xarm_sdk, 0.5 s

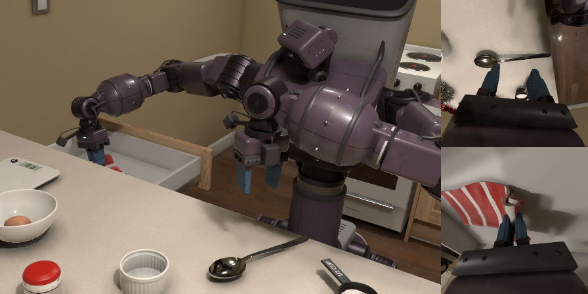R 310 -634 812, 1 26 -97, -12 -96 -26, 8. L 577 36 1062, 0 1 -100, -81 58 0, 52. Camera 1415 405 1525, -81 -44 -40, -50 86 6
right.set_servo_cartesian([310.2, -634.0, 811.6, -165.2, 1.0, -7.0])
right.set_gripper_position(74)
left.set_servo_cartesian([577.3, 35.6, 1061.6, 179.8, 0.4, -125.5])
left.set_gripper_position(468)

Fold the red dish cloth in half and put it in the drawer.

right.set_servo_cartesian([306.4, -663.9, 791.4, -165.3, 0.9, -6.9])
right.set_gripper_position(39)
left.set_servo_cartesian([577.3, 36.0, 1061.4, 179.8, 0.4, -125.5])
